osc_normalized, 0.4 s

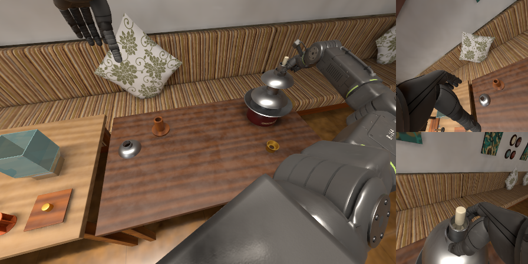R 434 -753 303, 52 17 -83, 31 -95 0, 46, tips 13 7 104, 20 67 105, 5 66 105, -9 36 47, -18 35 43. L 470 -93 544, 0 0 -100, -100 0 0, 81, tips 13 10 103, 18 -89 104, 3 -90 105, -11 -90 102, -24 -88 86. Camera 115 -48 668, 52 -37 -77, -58 -81 0

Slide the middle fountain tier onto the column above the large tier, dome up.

[0.000, -0.004, -0.006, 0.000, 0.000, 0.000, 0.22, 0.000, 0.000, 0.000, 0.000, 0.000, 0.000, 0.000, 0.000, 0.000, 0.000, 0.000, 0.000, 0.000, 0.000, 0.000, 0.000, 0.000, 0.000, 0.000, 0.000, 0.000, -1.00, 0.000, 0.000, 0.000, 0.000, 0.000, 0.000, 0.000, 0.000, 0.000, 0.000, 0.000, 0.000, 0.000, 0.000, 0.000]
